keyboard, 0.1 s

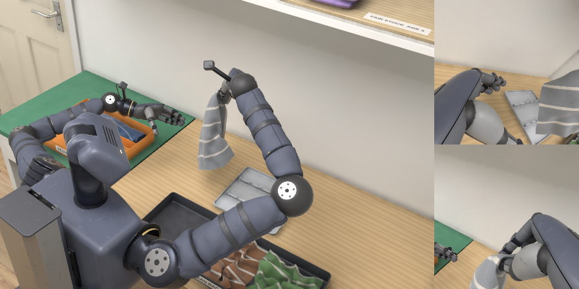R 51 766 1206, -37 84 41, 38 -27 89, 0, tips 13 36 125, 17 50 125, 6 45 63, -10 43 55, -22 42 50. L -119 992 1335, 67 31 -68, -71 0 -70, 96, tips 15 12 123, 21 -106 124, 4 -106 126, -12 -107 121, -28 -104 102. Camera 1183, 3 62 78, 100 -5 0

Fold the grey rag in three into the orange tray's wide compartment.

-
